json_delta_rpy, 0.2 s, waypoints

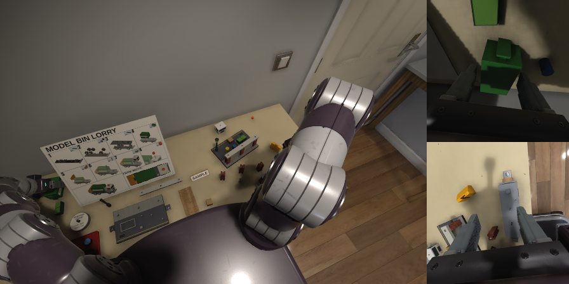R 257 -470 159, 17 -24 -96, -99 -2 -17, 64. L 571 503 41, 38 -8 -92, 18 98 -1, 70. Base. Camera 8 -26 883, 51 -21 -84, -38 -93 0

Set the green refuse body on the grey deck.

{"right": {"position": {"x": 0.1, "y": 0.1, "z": -0.1}}, "left": {"position": {"x": -0.4, "y": -0.1, "z": -0.2}, "grip": 0.32}, "base": {"forward": 0.1, "left": 0.0, "turn_left": 0.0}}
